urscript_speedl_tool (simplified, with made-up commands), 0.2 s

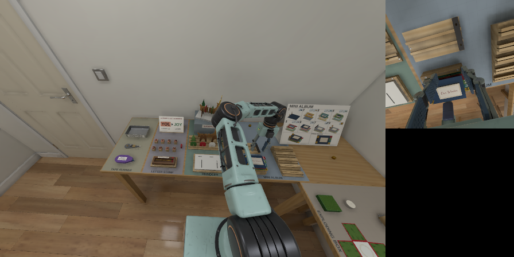R 423 677 497, -3 99 -15, 100 2 -5, 61. Base. Camera 780, 0 71 71, 100 0 0

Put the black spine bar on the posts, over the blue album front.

speedl(in_tool([0.038, 0.036, 0.007, -0.02, 0.65, -0.02]), a=5)
rq_move(189)
set_base([0.000, 0.000, 0.00])
